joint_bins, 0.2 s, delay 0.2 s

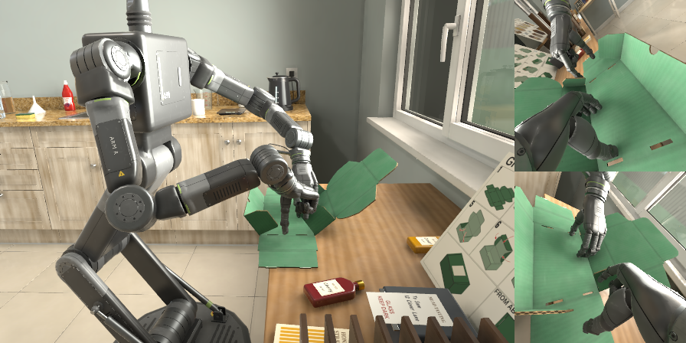R joints 17 22 -26 101 -133 69 152, 436 -94 812, 5 7 -100, 56 83 8, 53, tips 15 -4 124, 22 87 126, 5 40 64, -10 37 58, -27 36 54. L joints 56 39 -86 92 82 -39 -32, 420 84 777, 1 0 -100, -23 97 0, 75, tips 19 -1 125, 21 -91 125, 5 -90 124, -12 -93 122, -28 -94 107. Torso joints 339. Base. Camera 525 -955 1216, -21 93 -29, 98 21 -3

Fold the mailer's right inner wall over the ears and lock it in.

118 139 140 136 133 127 133 138 128 128 128 127 131 127 128 128 128 128 128 128 128 128 128 128 128 128 128 128 128 128 196 128 128 128 128 128 128 128 128 128 128 128 128 128 128 128 128 128 128 128
